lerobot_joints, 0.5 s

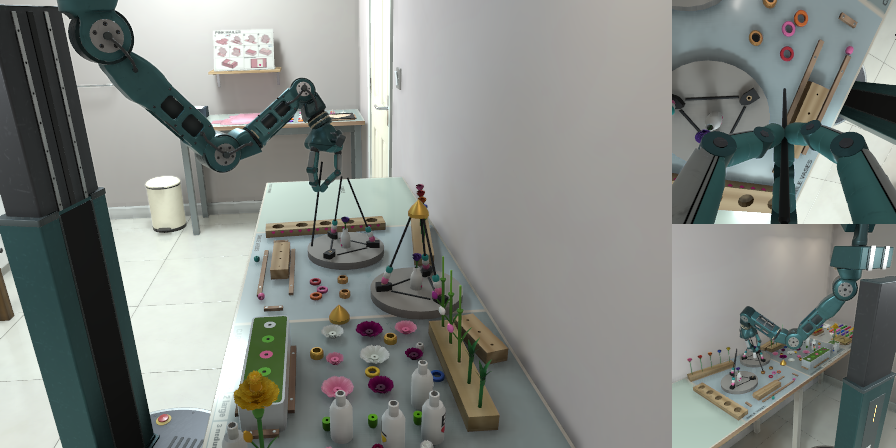R joints -45 33 90 -30 -101 -160, 449 264 224, -9 -28 -96, -98 -13 13, 0, tips 0 -8 152, 8 5 152, -6 4 152. Torso joints 775. Base. Camera 742 -986 620, -18 91 -36, 98 19 -3
{"j1.pos": -45.0, "j2.pos": 32.8, "j3.pos": 90.0, "j4.pos": -30.2, "j5.pos": -100.8, "j6.pos": -160.4, "grip.pos": 0, "thumb_x.pos": 0.0, "thumb_y.pos": -8.5, "thumb_z.pos": 151.7, "index_x.pos": 8.2, "index_y.pos": 4.7, "index_z.pos": 151.7, "middle_x.pos": -6.3, "middle_y.pos": 3.7, "middle_z.pos": 151.6, "t1.pos": 774.9, "forward.pos": 0.0, "left.pos": 0.0, "turn_left.pos": 0.0}

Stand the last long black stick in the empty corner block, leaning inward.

{"j1.pos": -45.2, "j2.pos": 38.7, "j3.pos": 71.7, "j4.pos": -30.9, "j5.pos": -92.4, "j6.pos": -155.5, "grip.pos": 0, "thumb_x.pos": 0.0, "thumb_y.pos": 1.4, "thumb_z.pos": 146.4, "index_x.pos": -2.8, "index_y.pos": -4.3, "index_z.pos": 143.7, "middle_x.pos": 4.5, "middle_y.pos": -4.3, "middle_z.pos": 144.9, "t1.pos": 774.9, "forward.pos": -0.1, "left.pos": 0.0, "turn_left.pos": 0.0}
